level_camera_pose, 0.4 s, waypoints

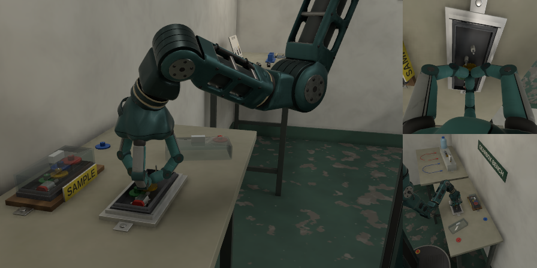R -92 286 573, 0 100 0, 81 0 -58, 5, tips 0 -11 135, 10 6 136, -9 5 136. Base. Camera 315, 0 32 95, 100 -1 0
R477572393500600500581500442005t500500500i500500500m500500500 B500500500

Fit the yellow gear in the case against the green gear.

R477570393500600500581500442017t500494501i504502500m494503500
